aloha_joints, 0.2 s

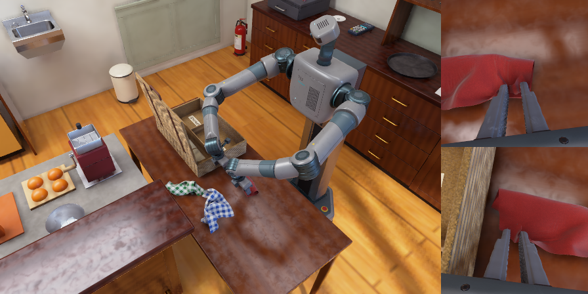R joints 71 21 -89 80 90 -92 59, 568 -89 24, -34 -1 -94, -1 100 0, 16. L joints 85 18 -114 80 -72 74 -123, 568 88 24, -34 0 -94, 0 100 0, 20. Torso joints 790. Base. Camera 1254 864 1403, -39 -58 -71, -82 57 -1
[1.489, 0.314, -1.989, 1.401, -1.262, 1.291, -2.150, 0.16, 1.234, 0.360, -1.548, 1.392, 1.571, -1.602, 1.023, 0.12, 0.790, 0.000, 0.000, 0.000]

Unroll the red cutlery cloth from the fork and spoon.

[1.513, 0.317, -1.986, 1.403, -1.299, 1.271, -2.138, 0.19, 1.257, 0.363, -1.543, 1.397, 1.533, -1.584, 1.024, 0.19, 0.790, 0.000, 0.000, 0.000]
